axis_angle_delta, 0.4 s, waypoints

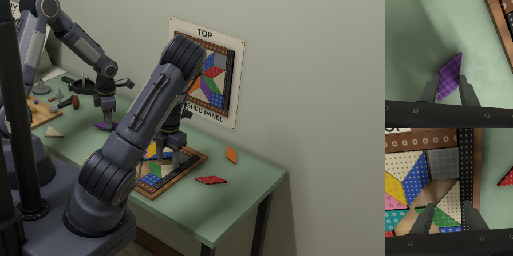R 418 -100 42, 0 0 -100, 0 -100 0, 52. L 468 225 31, 0 0 -100, -58 -82 0, 34. Camera -583 -903 991, 69 49 -54, 61 -79 5

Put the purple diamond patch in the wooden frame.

right position: 7.2 -3.8 1.5; rotation: -0.01 0.01 1.00 10.4; gripper: 4.6
left position: -3.6 -9.1 3.2; rotation: 0.00 0.00 1.00 27.7; gripper: 2.9
